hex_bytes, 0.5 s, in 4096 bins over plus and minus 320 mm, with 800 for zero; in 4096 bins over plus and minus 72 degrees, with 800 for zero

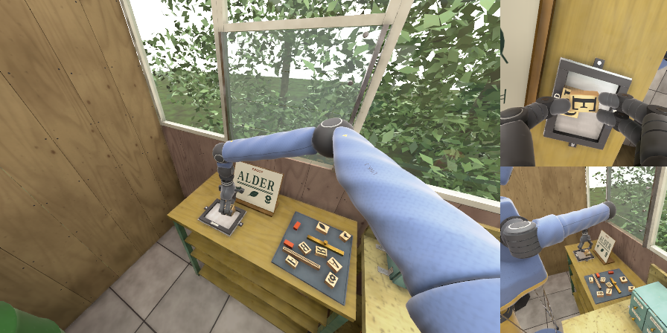R -111 729 621, 1 100 -2, -26 -1 -96, 41, tips 0 -32 159, 15 32 160, -15 32 161. Camera 1662, 0 58 81, 100 0 0

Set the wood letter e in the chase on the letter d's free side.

61E731890802802948D30800800800800800800800800800
